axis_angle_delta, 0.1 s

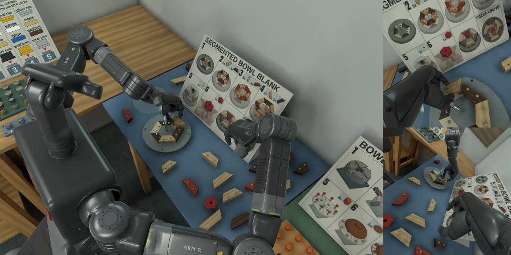R 470 -197 162, 0 0 -100, 1 100 0, 28, tips 15 17 125, 15 77 126, 6 44 74, -10 40 66, -21 39 60. L 435 96 50, 1 -27 -96, -100 -2 0, 10, tips 17 -30 124, 16 -65 125, 6 -45 63, -10 -43 56, -22 -42 51. Base. Camera 59 -530 931, 36 50 -79, 80 -59 -1

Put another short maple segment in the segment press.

right position: 0.0 0.0 0.0; gripper: 2.9; thumb: 0.0 -0.1 0.0; middle: 0.0 0.0 0.0; ring: 0.0 0.0 0.0; little: 0.0 0.0 -0.1
left position: -0.2 0.1 -0.1; rotation: 0.10 -0.54 -0.84 1.2; gripper: 0.0; thumb: 0.1 -2.3 -0.8; index: 0.3 2.4 -0.9; ring: 0.0 0.0 0.0; little: 0.0 0.0 0.0
base: 0.0 0.0 0.0
